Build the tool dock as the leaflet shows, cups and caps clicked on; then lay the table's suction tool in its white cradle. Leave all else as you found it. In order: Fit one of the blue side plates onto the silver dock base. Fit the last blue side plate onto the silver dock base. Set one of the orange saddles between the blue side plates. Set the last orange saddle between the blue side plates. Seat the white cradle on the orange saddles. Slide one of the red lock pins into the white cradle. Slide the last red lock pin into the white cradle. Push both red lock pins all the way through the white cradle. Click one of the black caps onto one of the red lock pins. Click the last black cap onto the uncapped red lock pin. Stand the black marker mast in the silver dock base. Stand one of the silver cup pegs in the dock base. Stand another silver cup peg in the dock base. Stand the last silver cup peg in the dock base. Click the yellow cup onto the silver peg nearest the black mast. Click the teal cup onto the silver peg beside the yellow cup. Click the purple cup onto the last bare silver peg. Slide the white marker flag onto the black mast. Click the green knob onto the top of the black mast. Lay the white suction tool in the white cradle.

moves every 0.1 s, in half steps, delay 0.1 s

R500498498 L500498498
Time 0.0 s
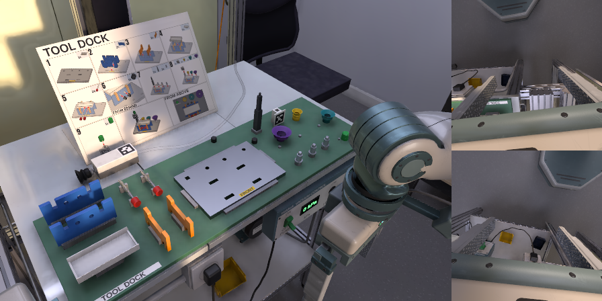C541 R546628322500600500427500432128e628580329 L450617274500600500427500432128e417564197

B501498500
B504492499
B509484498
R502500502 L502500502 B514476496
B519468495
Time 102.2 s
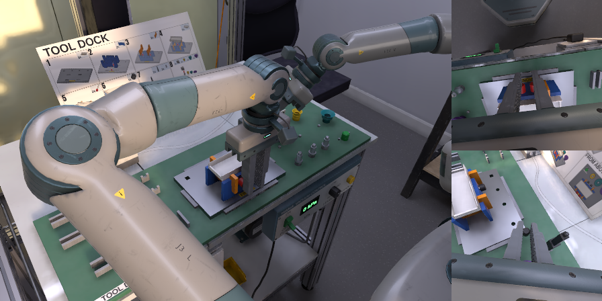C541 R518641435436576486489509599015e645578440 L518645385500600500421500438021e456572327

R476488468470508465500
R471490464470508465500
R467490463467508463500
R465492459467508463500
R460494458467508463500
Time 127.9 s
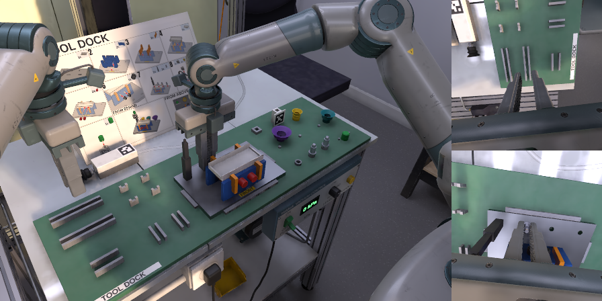C541 R491651408500600500579500561013e574564415 L433622362500600500567500425021e440573279

hold
hold
R504498499
R504486499
R504464499
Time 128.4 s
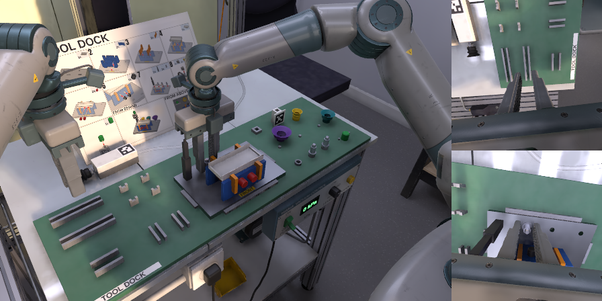C541 R491651408500600500579500561027e574564415 L433623362500600500567500425021e440573279

R506438501
R508412501
R527400505
R557398512e556456496
R591418521500500500503e587454511
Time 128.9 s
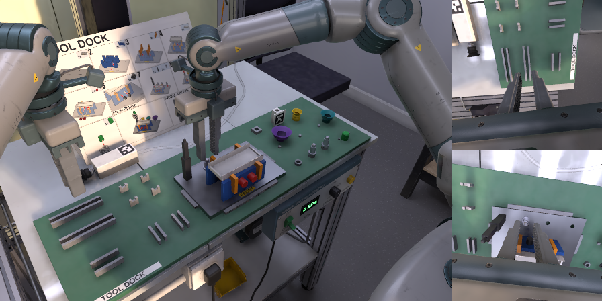C541 R492640408500600500579500561027e577560413 L433623362500600500567500425021e440573279

R618448526e610460526
R635478531e624472537
R642498534e629484543
R644506534e633492542
R646510534e634500538
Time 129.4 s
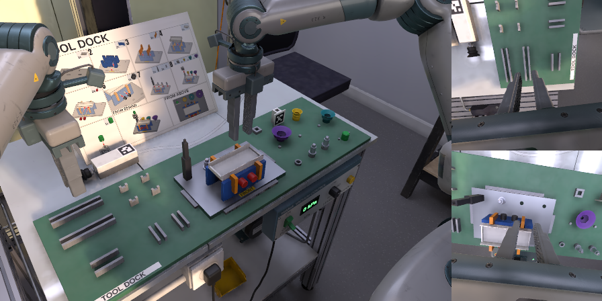C541 R513630413500600500579500561030e599552417 L433622362500600500567500425021e440573279

R646512534e636508535
R646514534e637514531
R644518532e635520527
R635522531e628526524
R618532526e608538528
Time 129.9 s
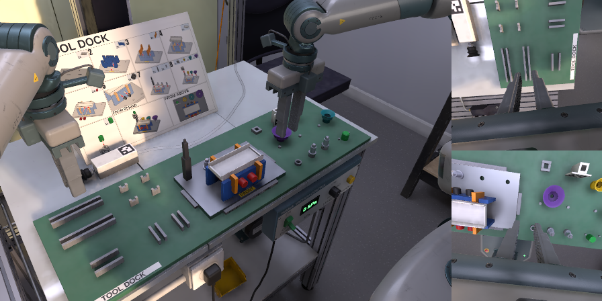C541 R542632420499600500579500561030e627553424 L433623362500600500567500425021e440573279

R591542521e581550537
R561544514e551552538
R534540506e524540530
R514530502e507524519
Re499510508
